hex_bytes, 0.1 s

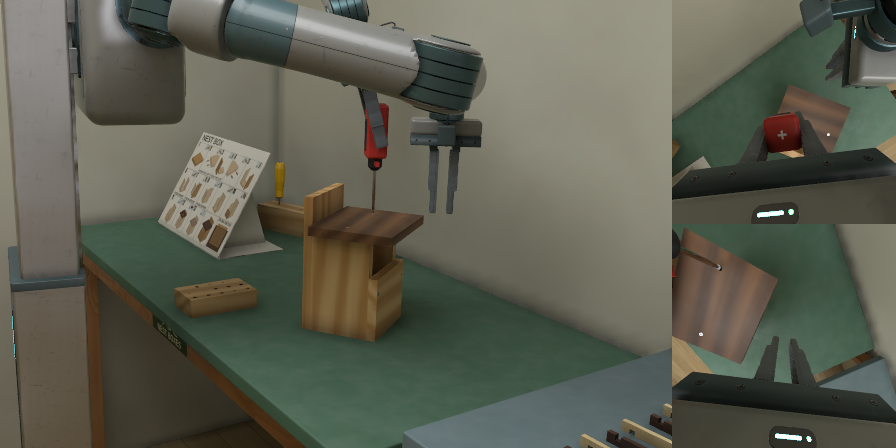R 210 336 1487, 0 100 0, 100 0 -8, 20. L 93 229 1608, 28 96 5, 11 1 -99, 42. Base. Camera 599, 1 25 97, 100 -3 0

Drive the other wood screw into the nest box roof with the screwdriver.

800800800800800800D7E800800800800800800C01800800800
